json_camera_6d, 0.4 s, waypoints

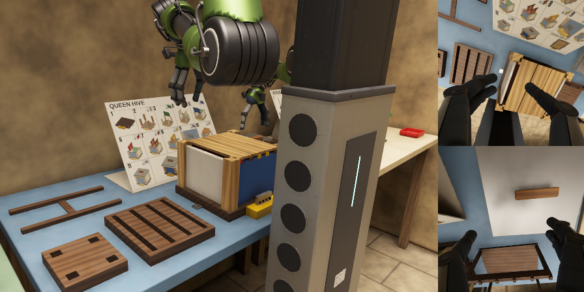R 146 -91 1389, -4 96 28, 76 -15 64, 118, tips 0 -68 146, 12 67 147, -12 67 147. L -84 -131 921, -6 92 40, 55 -30 78, 46, tips 0 32 145, 12 -31 146, -12 -31 146. Base. Camera 455, 3 -96 -29
{"right": {"position": [0.146, -0.091, 1.389], "rotation": [-0.653, -0.236, 0.720, 0.757, -0.154, 0.635], "gripper": 0.118, "thumb": [0.000, -0.068, 0.146], "index": [0.012, 0.067, 0.147], "middle": [-0.012, 0.067, 0.147]}, "left": {"position": [-0.084, -0.131, 0.921], "rotation": [-0.833, -0.265, 0.485, 0.550, -0.302, 0.779], "gripper": 0.046, "thumb": [0.000, 0.032, 0.145], "index": [0.012, -0.031, 0.146], "middle": [-0.012, -0.031, 0.146]}, "base": [0.000, 0.000, 0.000]}

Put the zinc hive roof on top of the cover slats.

{"right": {"position": [0.160, -0.080, 1.478], "rotation": [-0.644, -0.246, 0.724, 0.764, -0.167, 0.623], "gripper": 0.117, "thumb": [0.000, -0.068, 0.146], "index": [0.012, 0.067, 0.147], "middle": [-0.012, 0.067, 0.147]}, "left": {"position": [-0.084, -0.131, 0.922], "rotation": [-0.833, -0.266, 0.485, 0.549, -0.300, 0.780], "gripper": 0.047, "thumb": [0.000, 0.033, 0.145], "index": [0.012, -0.031, 0.146], "middle": [-0.012, -0.031, 0.146]}, "base": [0.000, 0.000, 0.000]}
